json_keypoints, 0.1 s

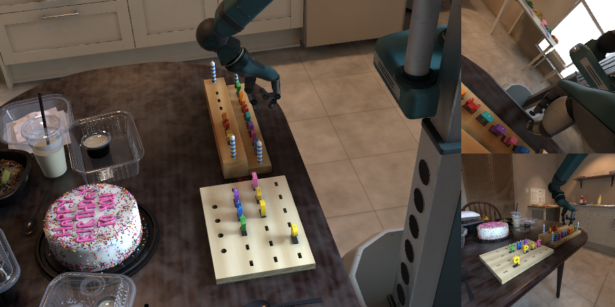R 138 468 129, -13 0 -99, 2 -100 0, 9, tips 15 29 124, 15 64 125, 7 44 74. Base. Camera -1117 674 1016, 77 -7 -63, -13 -99 -6
{"arm": {"points": [152.9, 468.9, 247.9, 137.4, 483.0, 128.8, 137.9, 453.9, 128.8], "thumb": [14.9, 29.5, 124.4], "index": [15.2, 63.8, 124.9], "middle": [6.6, 43.5, 74.3]}, "base": [0.0, 0.0, 0.000]}

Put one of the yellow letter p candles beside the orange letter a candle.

{"arm": {"points": [151.9, 468.9, 248.0, 136.5, 483.3, 128.9, 137.1, 453.7, 129.0], "thumb": [14.9, 29.1, 124.4], "index": [15.0, 64.1, 124.9]}, "base": [-60.8, 0.0, 0.000]}
